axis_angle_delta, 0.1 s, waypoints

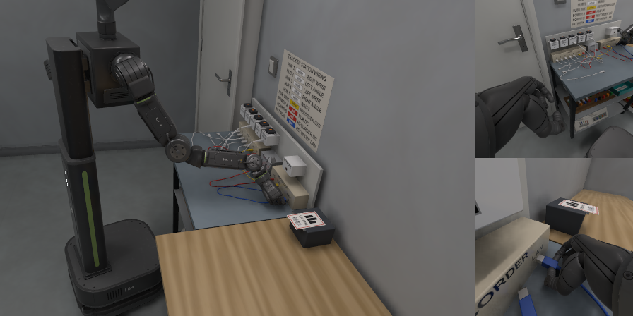R 530 -583 12, 53 -10 -84, -19 -98 -1, 5, tips 14 27 91, 15 50 92, 6 38 53, -9 36 47, -18 35 43. L 270 317 181, -14 -51 -85, -96 26 0, 11, tips 14 -23 90, 14 -56 91, 5 -36 62, -9 -34 56, -18 -33 50. Base. Camera -305 -1390 843, 51 70 -49, 83 -54 10

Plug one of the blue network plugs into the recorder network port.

right position: 0.0 0.2 0.1; rotation: -0.74 -0.42 -0.52 0.3; gripper: 0.0; thumb: 0.4 2.5 -1.8; index: 0.6 -2.4 -1.9; middle: 0.0 -0.2 0.1; ring: 0.0 0.0 0.0; little: 0.0 0.0 0.0
left position: 0.1 0.0 0.0; gripper: 1.0; thumb: 0.1 0.0 0.0; index: 0.0 0.0 0.0; middle: 0.0 0.0 0.0; ring: 0.0 0.0 0.1; little: 0.1 0.0 0.0
base: 0.0 0.0 0.0
